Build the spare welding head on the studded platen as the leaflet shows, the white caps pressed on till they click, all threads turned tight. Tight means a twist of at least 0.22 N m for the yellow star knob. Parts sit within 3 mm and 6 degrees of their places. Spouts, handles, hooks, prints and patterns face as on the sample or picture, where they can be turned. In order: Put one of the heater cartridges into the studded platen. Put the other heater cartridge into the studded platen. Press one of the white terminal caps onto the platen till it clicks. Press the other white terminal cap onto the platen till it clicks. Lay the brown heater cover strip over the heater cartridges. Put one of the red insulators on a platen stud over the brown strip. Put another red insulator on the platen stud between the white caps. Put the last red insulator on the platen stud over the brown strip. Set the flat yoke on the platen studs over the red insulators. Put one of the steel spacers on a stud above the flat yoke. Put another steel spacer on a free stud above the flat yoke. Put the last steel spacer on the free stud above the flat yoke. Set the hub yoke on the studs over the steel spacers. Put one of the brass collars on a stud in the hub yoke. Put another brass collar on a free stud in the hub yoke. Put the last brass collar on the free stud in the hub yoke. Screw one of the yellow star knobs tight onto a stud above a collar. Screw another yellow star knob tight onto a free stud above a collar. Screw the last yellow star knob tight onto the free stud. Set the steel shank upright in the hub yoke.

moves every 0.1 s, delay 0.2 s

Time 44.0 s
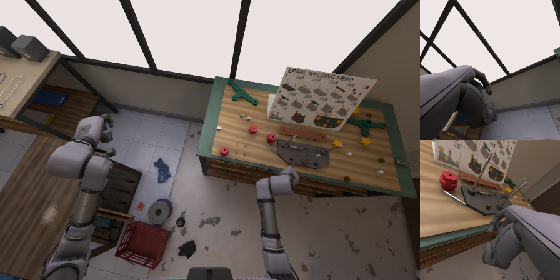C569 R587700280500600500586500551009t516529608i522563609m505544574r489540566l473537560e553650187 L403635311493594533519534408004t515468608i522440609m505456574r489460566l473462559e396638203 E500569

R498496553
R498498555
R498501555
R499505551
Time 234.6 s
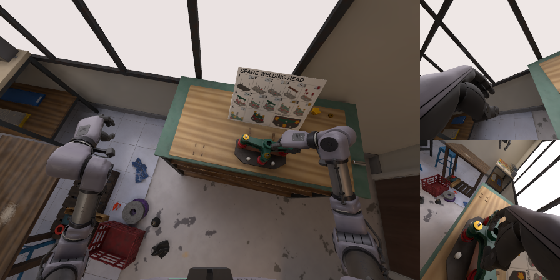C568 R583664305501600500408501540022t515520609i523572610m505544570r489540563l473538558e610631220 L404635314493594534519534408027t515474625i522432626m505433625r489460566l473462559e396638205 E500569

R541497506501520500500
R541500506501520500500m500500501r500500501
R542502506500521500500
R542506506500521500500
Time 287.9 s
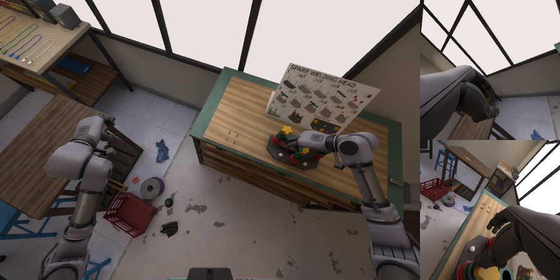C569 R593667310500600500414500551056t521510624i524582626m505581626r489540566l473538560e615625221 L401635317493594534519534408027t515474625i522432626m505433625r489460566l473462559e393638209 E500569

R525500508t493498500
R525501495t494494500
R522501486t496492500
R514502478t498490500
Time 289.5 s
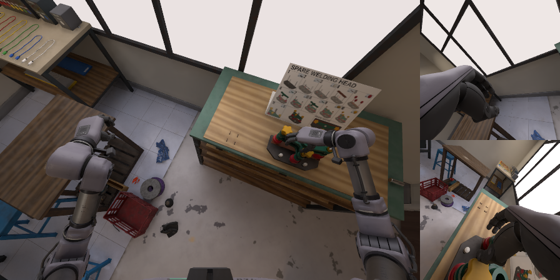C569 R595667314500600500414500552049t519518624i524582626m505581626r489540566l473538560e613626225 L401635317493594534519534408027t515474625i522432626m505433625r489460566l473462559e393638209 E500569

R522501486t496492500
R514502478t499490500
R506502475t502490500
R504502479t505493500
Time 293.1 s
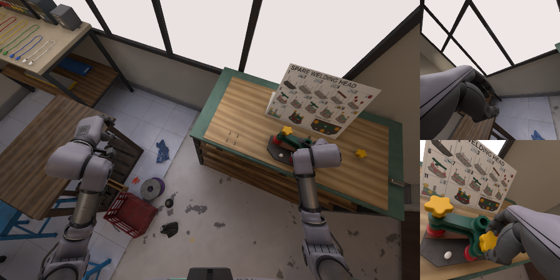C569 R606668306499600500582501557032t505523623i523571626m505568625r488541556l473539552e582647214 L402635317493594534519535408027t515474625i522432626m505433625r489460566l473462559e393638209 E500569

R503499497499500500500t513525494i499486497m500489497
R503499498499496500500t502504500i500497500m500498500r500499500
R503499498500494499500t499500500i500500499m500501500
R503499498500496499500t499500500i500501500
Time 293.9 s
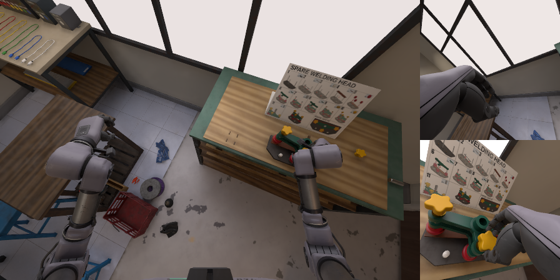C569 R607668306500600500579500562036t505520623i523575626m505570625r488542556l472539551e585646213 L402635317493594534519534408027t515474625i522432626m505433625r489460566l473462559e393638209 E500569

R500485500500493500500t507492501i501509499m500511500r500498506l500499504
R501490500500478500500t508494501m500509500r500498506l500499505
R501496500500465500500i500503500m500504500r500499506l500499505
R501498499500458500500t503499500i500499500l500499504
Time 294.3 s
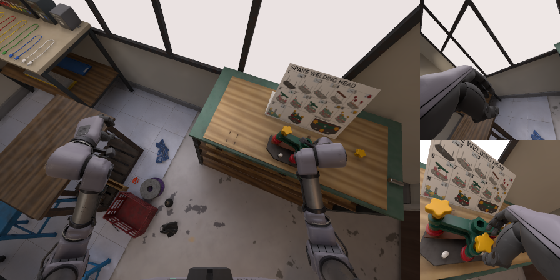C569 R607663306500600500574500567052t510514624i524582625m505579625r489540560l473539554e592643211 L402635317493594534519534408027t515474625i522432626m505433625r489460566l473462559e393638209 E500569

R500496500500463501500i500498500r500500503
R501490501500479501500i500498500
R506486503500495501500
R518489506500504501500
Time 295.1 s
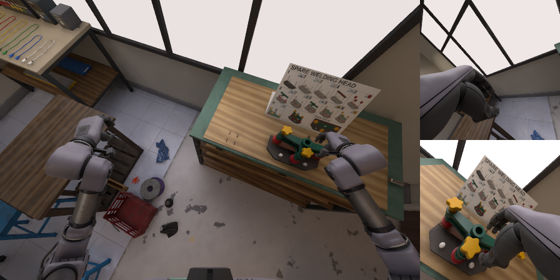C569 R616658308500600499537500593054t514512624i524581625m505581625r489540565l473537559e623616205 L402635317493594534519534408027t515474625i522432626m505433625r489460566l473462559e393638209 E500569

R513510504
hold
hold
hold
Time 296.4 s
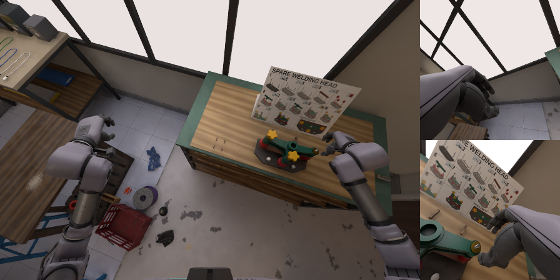C569 R634666300500600500546500589054t515512624i524581625m505581625r489540565l473537559e629622196 L412639316494594534515534407027t515474625i522432626m505433625r489460566l473462559e402642212 E500569

B530475474
B518486484
hold
hold
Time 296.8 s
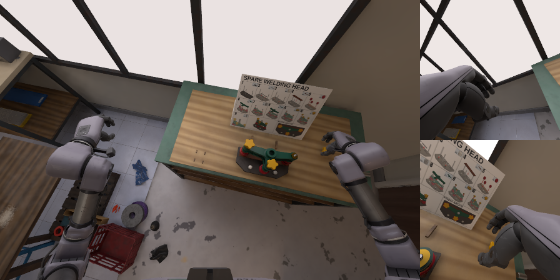C568 R633659308500600500545500589054t515512624i524581625m505581625r489540565l473537559e628614203 L412632322494594534516534407027t515474625i522432626m505433625r489460566l473462559e400635214 E500569

hold
hold
hold
hold
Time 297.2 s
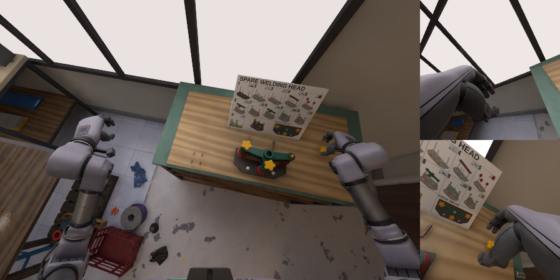C569 R627662305500600500543500590054t515512624i524581625m505581625r489540565l473537559e623618200 L405635314493594534518534408027t515474625i522432626m505433625r489460566l473462559e395638205 E500569

R507506501500501500500
R517513504500502500500
R529523507500505500500
R538530508500509500500
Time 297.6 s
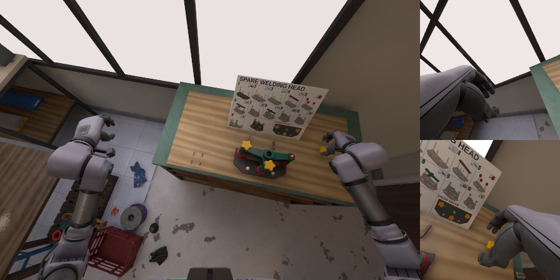C569 R629664305500600500544500590054t515512624i524581625m505581625r489540565l473537559e622619201 L405635314493594534518534408027t515474625i522432626m505433625r489460566l473462559e395638205 E500569

R543536509500511500500
R545539510501512500500
R542540510501511499500
R539541508500511499500
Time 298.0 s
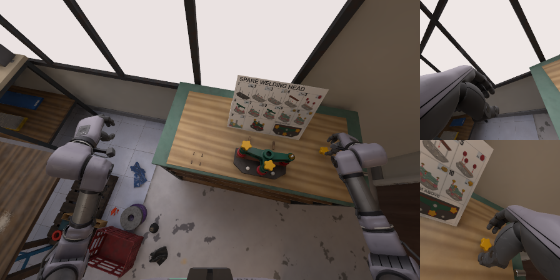C569 R644676308499600499554501584054t515512624i524581625m505581625r489540565l473537559e616626208 L405635314493594534518534408027t515474625i522432626m505433625r489460566l473462559e395638205 E500569

R528537506500508499500
R516530504
R507518501
hold
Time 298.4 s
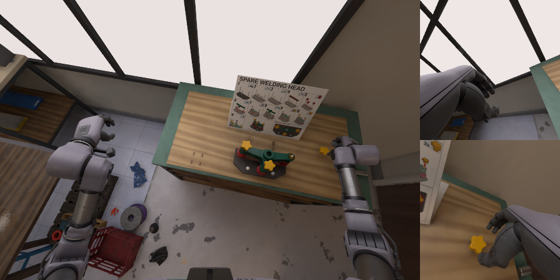C569 R658692311499600500564501576054t515512624i524581625m505581625r489540565l473537559e608632219 L405635314493594534518534408027t515474625i522432626m505433625r489460566l473462559e395638205 E500569

hold
hold
hold
hold
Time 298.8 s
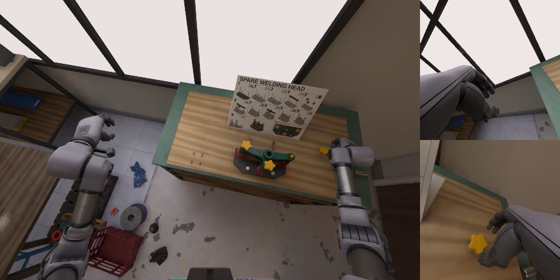C569 R659695311500600500565500576054t515512624i524581625m505581625r489540565l473537559e608632220 L405635314493594534518534408027t515474625i522432626m505433625r489460566l473462559e395638205 E500569

R499500500
hold
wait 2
R498503502
R496507504
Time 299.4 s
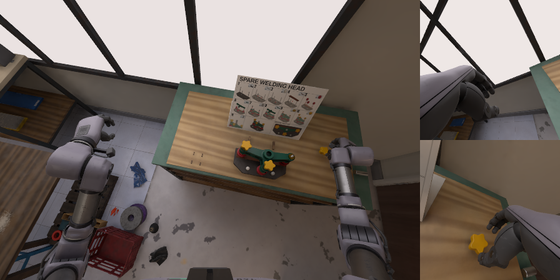C569 R659695311500600500565500576054t515512624i524581625m505581625r489540565l473537559e607632220 L405635314493594534518534408027t515474625i522432626m505433625r489460566l473462559e395638205 E500569

R495513504
R496517503t500502500i500498500m500498500
R497516502t500506500i500495500m500495500
R499510501
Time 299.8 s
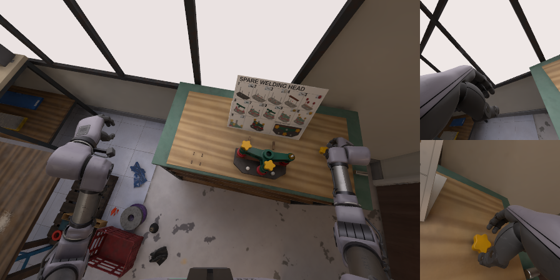C569 R657699313500600500565500576054t515512624i524581625m505581625r489540565l473537559e604634223 L405635314493594534518534408027t515474625i522432626m505433625r489460566l473462559e395638205 E500569

R500505500i500495500m500495500
Rt500504500i500495500m500495500
Ri500495500m500495500
Rt500503500i500496500m500495500
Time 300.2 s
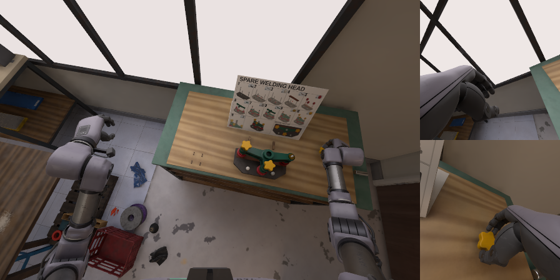C569 R657702313500600500565500576043t515518624i523576625m505575625r489540565l473537559e603634225 L405635314493594534518534408027t515474625i522432626m505433625r489460566l473462559e395638205 E500569

Rt500499500i500496500m500499500
Ri500495500m500501500
Rt500503500i500499500m500498499
Rt501511499i500498500m500495499r500501499l500500499
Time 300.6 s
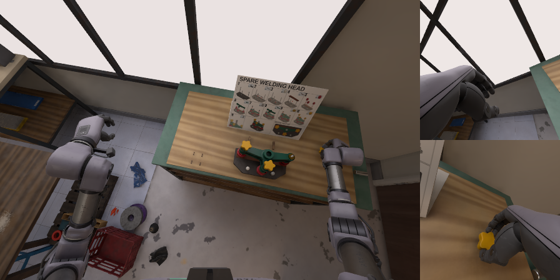C569 R657702313500600500565500576039t515518624i523570625m505572625r489540565l473537559e603634225 L405635314493594534518534408027t515474625i522432626m505433625r489460566l473462559e395638205 E500569

Rr500500497l500500497
Rt500511498i500497499m500494498
R500499500t500510498i500496499m500493498r500500497
R499493500t500512498i500494499m500491498r500500497l500500498
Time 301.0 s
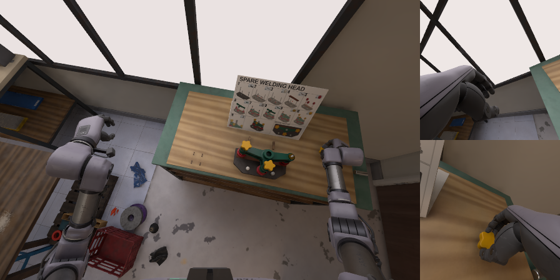C569 R657702313500600500565500576035t515521624i523570626m505572626r489540563l473538557e603634225 L405635314493594534518534408027t515474625i522432626m505433625r489460566l473462559e395638205 E500569

R497485500500499500500l500500498
R490477497500494500500r500500497l500500498
R482475494500488500500r500501497l500501498
R479478493500483500500t501513498l500501498
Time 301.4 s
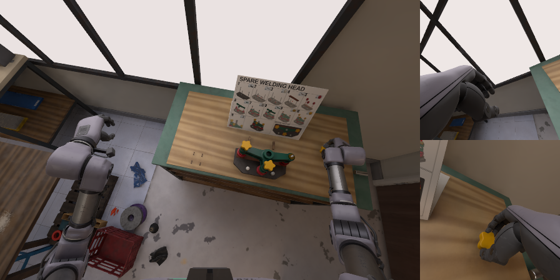C569 R655697313500600500562500578034t515521624i522569625m505571626r489540560l473537554e605634221 L405635314493594534518534408027t515474625i522432626m505433625r489460566l473462559e395638205 E500569

R480482495500481501500t501515497i500495498m500490497r500501498l500501498
R482484496500480501500t501517496i500494498r500501498l500501498
R483486496500479501500t501518496m500489496
R483487495500479501500r500501499l500501499
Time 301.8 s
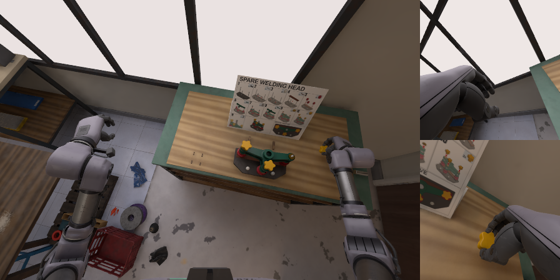C569 R647689311500600500541500591034t515521624i522568625m505571626r488541557l473539552e612630211 L405635314494594534518534408027t515474625i522432626m505433625r489460566l473462559e395637205 E500569

R482487495500479501500r500501499l500501499
R483487495500479500500
R483487495500480500500
R482487495500480501500
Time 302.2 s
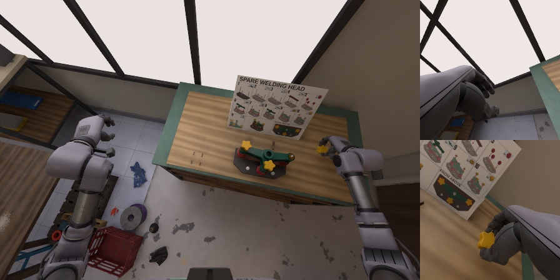C569 R639684309500600500513500599033t515521624i522568625m505571625r488542555l472540551e618624206 L405635314494594534518534408027t515474625i522432626m505433625r489460566l473462559e395638205 E500569

R482487495500480501500
R483488496500480501500
R483488496500480501500
R482487495500479501500
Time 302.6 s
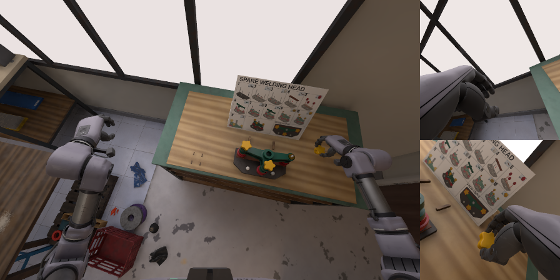C569 R632679307500600500485500599033t515521624i522568625m505571625r488543555l472540551e624617204 L405635314493594534518534408027t515474625i522432626m505433625r489460566l473462559e395638205 E500569

R482487495500479500500
R482488495500479500500
R482489496500480501500
R481488495500480501500t501515497i500495499m500490497
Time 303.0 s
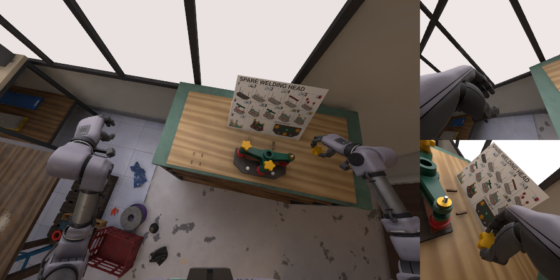C569 R625674305500600500457500590033t515521624i522568625m505571625r488543555l472540551e628611204 L405635314493594534518534408027t515474625i522432626m505433625r489460566l473462559e395638205 E500569

R481488495500480501500t501517496i500494499m500489497
R482489495500480500500
R482489495500480500500
R481489495500480501500
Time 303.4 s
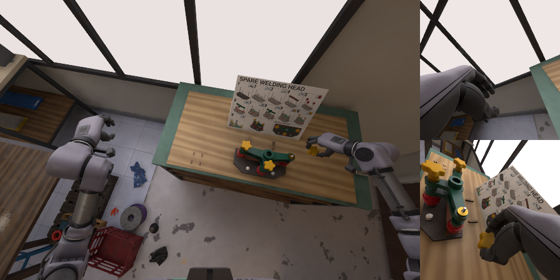C569 R617669303500600501433499574034t515521624i522569625m505571626r488543555l472540551e629608206 L405635314493594534518534408027t515474625i522432626m505433625r489460566l473462559e395638205 E500569

R481489495500479501500t500512498i500496499m500491497
R481489496500480500500t500513497m500490497
R481490495500480500500t500512498m500491497
R479490494499480500500
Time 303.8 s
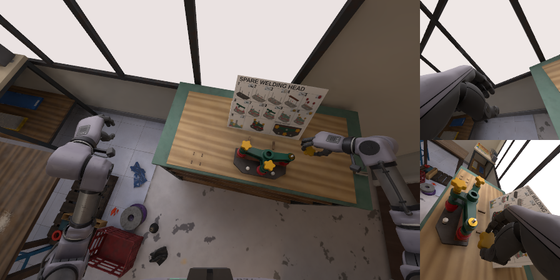C569 R609665301499600501414499552034t515521624i522569625m505571626r488543555l472540551e628610210 L405635314493594534518534408027t515474625i522432626m505433625r489460566l473462559e395638205 E500569

R478490494499480500500
R474491494500484500500t501515497i500495499m500490497
R472494493500488501500t501513497i500496499m500491497
R481501494499493500500i500497500
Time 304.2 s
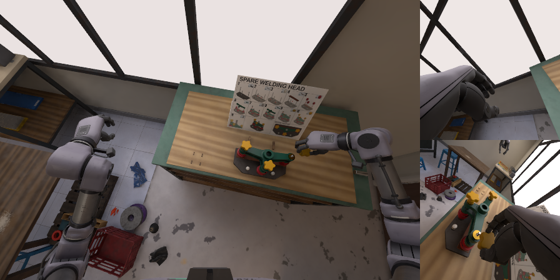C569 R600661299499600501404499527034t515521624i522568625m505571626r488543555l472540551e624615214 L405635314493594534518534408027t515474625i522432626m505433625r489460566l473462559e395638205 E500569

R491506498
R498505500
hold
R501500500
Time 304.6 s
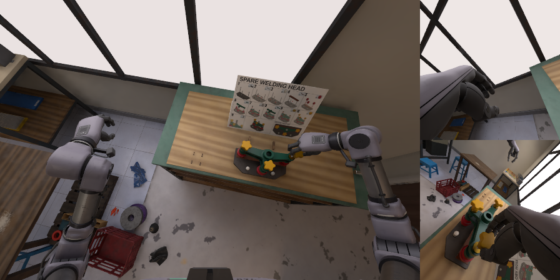C569 R594662297499600500402499521034t515521624i522569626m505571626r488543555l472540551e621620215 L405635314493594534518534408027t515474625i522432626m505433625r489460566l473462559e395638205 E500569

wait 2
R500502500
R500503500
R499505500
R500506500
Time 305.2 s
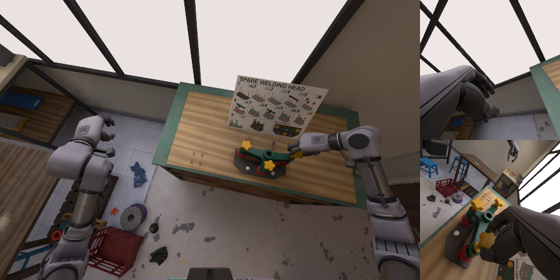C569 R595662297499600500402499521034t515521624i522569626m505571626r488543555l472540551e621620215 L405635314493594534518534408027t515474625i522432626m505433625r489460566l473462559e395638205 E500569

R500505500
R500503500
R500501500
hold
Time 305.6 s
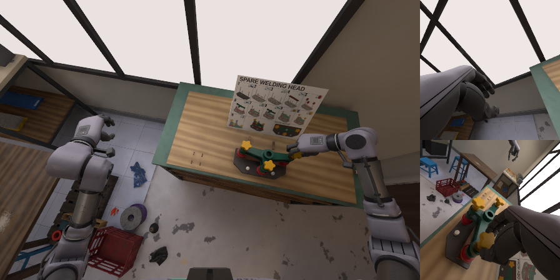C569 R595664297499600500402499521034t515521624i522569626m505571626r488543555l472540551e620621215 L405635314493594534518534408027t515474625i522432626m505433625r489460566l473462559e395638205 E500569

hold
R500502500t501519496i500493498m500488496r500500501l500500501
R500504500t502527492i499489496m500484494
R500504500t502528492i499488497
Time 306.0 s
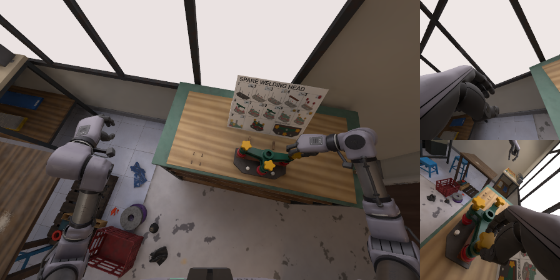C569 R595665297499600500402499521034t515521624i522569626m505571626r488543555l472540551e620621215 L405635314493594534518534408027t515474625i522432626m505433625r489460566l473462559e395638205 E500569

R500504500500504500500t502529492m500483494
R500503501500522500500l500500499
R500501501500539500500t502522495i500492498m500487496
R500500500501533500500t500507499i500497499m500496499l500501500
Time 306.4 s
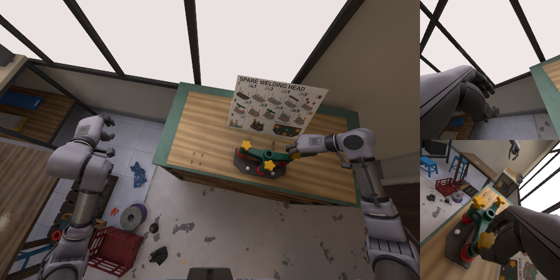C569 R595666297499600500403499526033t515521624i522568625m505571625r488543556l472540551e621621212 L405635314493594534518534408027t515474625i522432626m505433625r489460566l473462559e395638205 E500569

Rt500499500i500500499m500501500l500500501
Ri500501500
Rt501499500
Ri500501500m500501500
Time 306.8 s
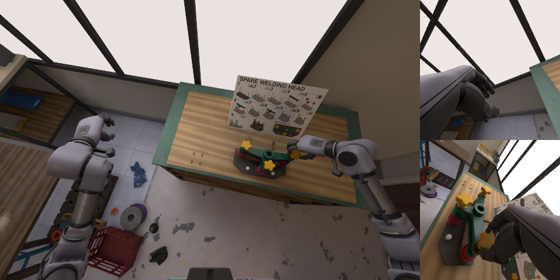C569 R594666297499600501418499557036t514520624i522569625m505573626r488543556l472540551e625615205 L405635314493594534518534408027t515474625i522432626m505433625r489460566l473462559e395638205 E500569

R500500501t500498500i500503500m500503500
R497499504t500494500i501509500m500507500r500499503l500499502
R493498506t500490500i501513500m500508500r500499505l500499504
R486498501t501493500i501509500r500499505l500499505
R480499494t500496500i500504500r500499505l500499504
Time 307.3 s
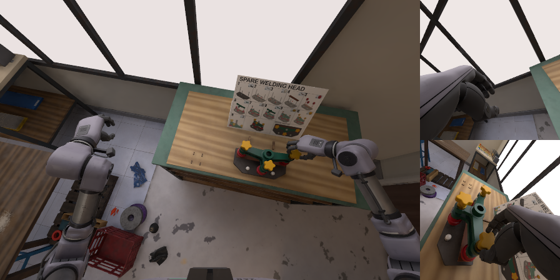C569 R594666298499600501418499557046t515515624i523575625m505578626r488542558l472539553e623618206 L405635314493594534518534408027t515474625i522432626m505433625r489460566l473462559e395638205 E500569

R476500497499500500500t501501500r500499505l500499504
R476501505t502504500r500499504
R481500516t502506500m500499500l500499502
R489500522t500509500
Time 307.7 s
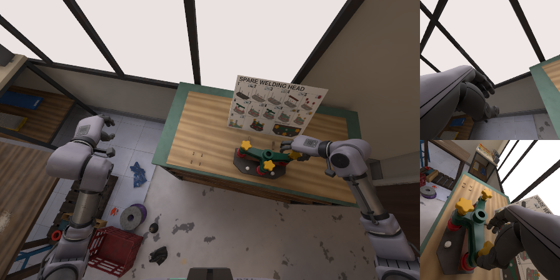C569 R586666297499600500418500557062t515504624i524582625m505582626r489540564l473538558e616626207 L405635314493594534518534408027t515474625i522432626m505433625r489460566l473462559e395638205 E500569

R501499525t497509500
R511499524t494506499
R521500516500500499500t493502499
R525501506t494498500
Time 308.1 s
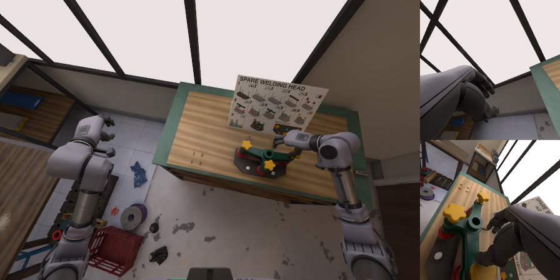C569 R583666306499600500418499558051t520515624i524582625m505581626r489540566l473537560e608633216 L405634314493594534518534408027t515474625i522432626m505433625r489460566l473462559e395638206 E500569

R524501494t495495500
R520501484t497493501
R511502477t499492501
R501501475t502492501
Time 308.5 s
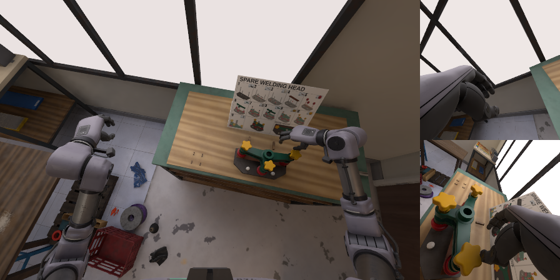C569 R591666307500600500418500558048t512518623i524582625m505581626r489540566l473537560e615627213 L405635314493594534518534408027t515474625i522432626m505433625r489460566l473462559e395638205 E500569

R489501478t504494500
R481501484t505497500
R476501496t505500500
R476500506t505504501
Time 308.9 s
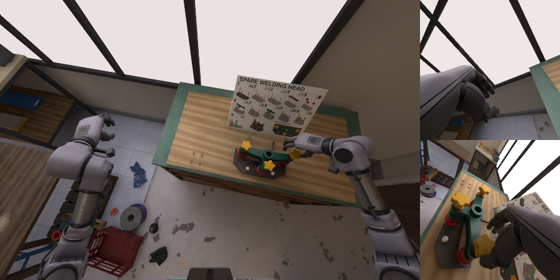C569 R591666298500600500418500558059t511507624i524582625m505581626r489540566l473537560e620621205 L405635314494594534518534408027t515474625i522432626m505433625r489460566l473462559e395638205 E500569

R482500516t504506501
R489500522t501509500
R501499525t498509500
R511499524t495507500
